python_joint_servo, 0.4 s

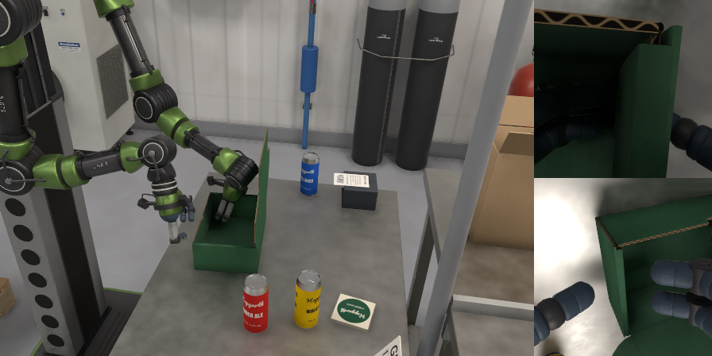R joints -11 -15 120 -22 -96 -85, 403 -159 152, 18 35 -92, -13 94 33, 36, tips 0 -28 129, 12 26 131, -12 26 131. L joints -23 16 57 -29 -109 -70, 417 111 10, -36 -1 -93, -9 100 2, 23, tips 0 20 129, 12 -19 131, -12 -20 131. Torso joints 738. Base. Camera 797 -1140 943, -16 84 -52, 98 19 1
right.servo_j([-0.184, -0.259, 2.096, -0.379, -1.667, -1.477])
right.gripper.move(0.036)
right.move_thumb(0.000, -0.028, 0.129)
right.move_index(0.012, 0.026, 0.131)
right.move_middle(-0.012, 0.026, 0.131)
left.servo_j([-0.394, 0.288, 0.992, -0.498, -1.901, -1.228])
left.gripper.move(0.023)
left.move_thumb(0.000, 0.020, 0.129)
left.move_index(0.012, -0.019, 0.131)
left.move_middle(-0.012, -0.020, 0.131)
torso.move(0.738)
base.move(0.000, 0.000, 0.000)

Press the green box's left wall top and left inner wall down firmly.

right.servo_j([-0.185, -0.262, 2.103, -0.379, -1.669, -1.477])
right.move_thumb(0.000, -0.027, 0.129)
right.move_middle(-0.012, 0.025, 0.130)
left.servo_j([-0.389, 0.016, 1.622, -0.505, -1.968, -1.261])
left.gripper.move(0.036)
left.move_thumb(0.000, 0.027, 0.130)
left.move_index(0.012, -0.026, 0.131)
left.move_middle(-0.012, -0.026, 0.131)
